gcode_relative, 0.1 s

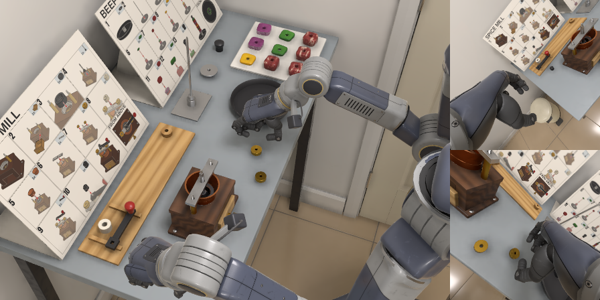R 478 -135 52, 0 0 -100, 98 19 0, 24, tips 16 20 106, 16 74 108, 6 43 74, -10 40 66, -21 39 59. L 474 351 213, 0 0 -100, -94 34 0, 52, tips 15 -13 124, 23 -80 126, 6 -80 125, -10 -40 66, -22 -39 60. Base. Camera 193 744 1127, 25 -59 -77, -93 -38 -1

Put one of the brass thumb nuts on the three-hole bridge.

T1 G91 G1 X-0.1 Y0.1 Z-8.8 A0.0 B0.0 C0.0 S23.7
